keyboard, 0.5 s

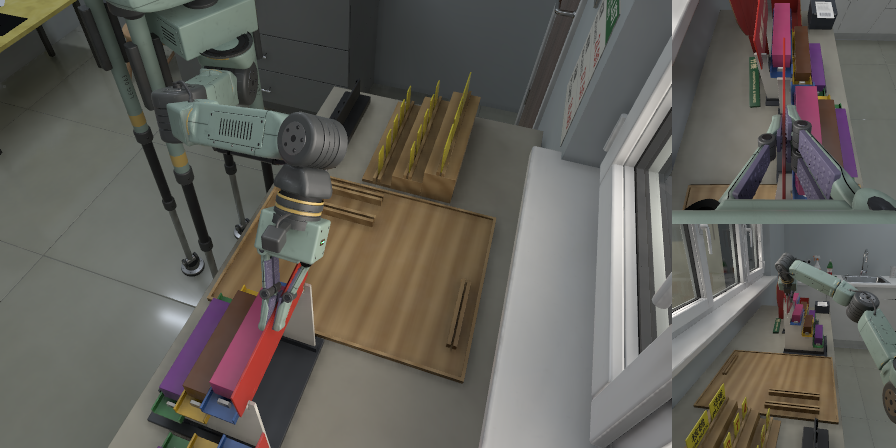R -85 614 350, -22 76 -61, -94 0 34, 2. Base. Camera 897, 0 76 64, 100 0 0

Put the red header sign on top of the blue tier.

> d1 f11 w1 k1 x2
